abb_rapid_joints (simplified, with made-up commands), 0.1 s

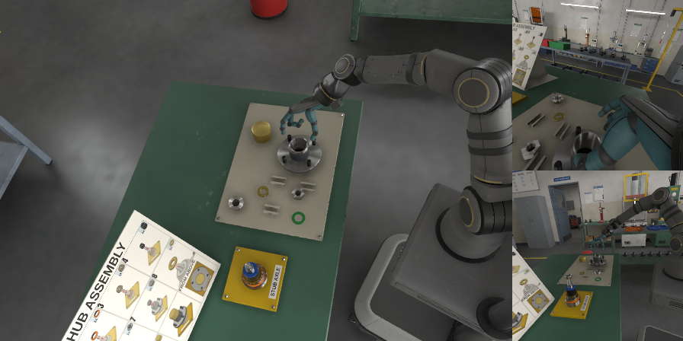R joints 53 35 41 95 35 45 -45, 538 -18 113, -13 56 -82, 97 23 0, 46, tips 13 -1 102, 13 80 103, 5 37 62. Torso joints 526. Base. Camera 201 484 1059, 35 -33 -88, -84 -52 -14
MoveAbsJ [53.0,35.3,40.8,94.9,35.2,45.2,-45.3], v10, fine, tool0;
g_MoveTo 46.4;
Set_thumb [12.9,-0.7,102.3];
Set_index [12.6,79.8,102.7];
Set_middle [5.0,36.7,62.0];
Set_torso [526.3];
Set_base [0.0,0.0,0.0];

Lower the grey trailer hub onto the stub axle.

MoveAbsJ [53.5,39.2,39.5,92.5,34.4,45.7,-47.2], v200, fine, tool0;
g_MoveTo 46.5;
Set_thumb [13.0,-1.2,102.6];
Set_index [12.8,79.1,102.6];
Set_middle [5.0,36.7,62.1];
Set_base [-0.1,0.1,0.0];
